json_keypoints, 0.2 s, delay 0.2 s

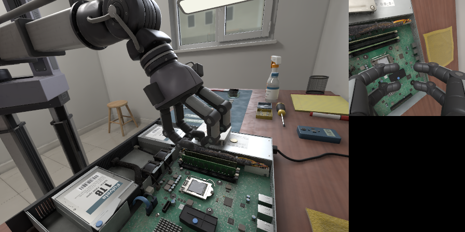R 676 671 894, 34 34 -88, 78 42 47, 22, tips 18 -19 131, 18 19 131, -18 19 131, -18 -19 131. Camera 894 562 1048, -90 23 -37, 28 96 -9
{"arm": {"points": [635.1, 629.7, 998.9, 659.9, 661.9, 884.0, 692.6, 679.5, 903.7], "thumb": [18.4, -19.1, 130.8], "index": [18.4, 18.9, 130.8], "middle": [-18.4, 18.9, 130.8], "ring": [-18.4, -18.9, 130.8]}}

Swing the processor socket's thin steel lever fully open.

{"arm": {"points": [635.1, 629.6, 951.1, 659.8, 661.8, 836.2, 692.5, 679.4, 855.9], "thumb": [18.4, -18.9, 130.8], "index": [18.4, 19.1, 131.2], "middle": [-18.4, 19.1, 131.2], "ring": [-18.4, -19.1, 131.2]}}
